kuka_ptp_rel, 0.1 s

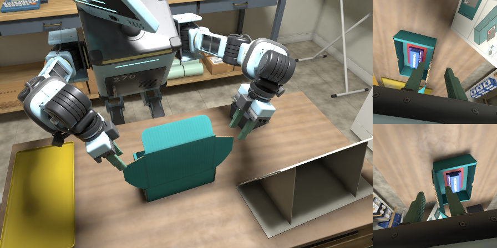R joints 133 18 -59 47 91 -107 -57, 666 -160 229, 3 36 -93, -100 0 -3, 40. L joints 138 16 -71 34 100 -107 -64, 675 181 231, -2 -36 -93, 100 1 -3, 41. Torso joints 287. Base. Camera 1186 -169 815, -68 26 -68, 34 94 1

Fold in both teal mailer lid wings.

R: PTP_REL {A1 -0.39, A2 -0.64, A3 -0.09, A4 -0.94, A5 -0.23, A6 0.31, A7 -1.49}
L: PTP_REL {A1 -1.48, A2 3.18, A3 0.62, A4 7.36, A5 0.13, A6 1.98, A7 3.29}
